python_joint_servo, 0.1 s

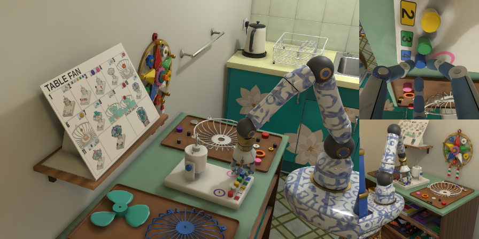R joints -21 17 12 120 -24 53 73, 392 124 63, 3 -29 -96, 91 -39 15, 27, tips 0 -17 148, 18 12 149, -22 12 147. Torso joints 446. Base. Camera 114 1444 1007, 35 -81 -47, -91 -41 2
arm.servo_j([-0.368, 0.304, 0.204, 2.101, -0.416, 0.920, 1.270])
arm.gripper.move(0.027)
arm.move_thumb(0.000, -0.017, 0.148)
arm.move_index(0.018, 0.012, 0.149)
arm.move_middle(-0.022, 0.012, 0.147)
torso.move(0.446)
base.move(0.000, 0.000, 0.000)

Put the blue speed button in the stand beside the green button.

arm.gripper.move(0.031)
arm.move_thumb(0.000, -0.019, 0.148)
arm.move_index(0.020, 0.013, 0.149)
arm.move_middle(-0.024, 0.013, 0.147)
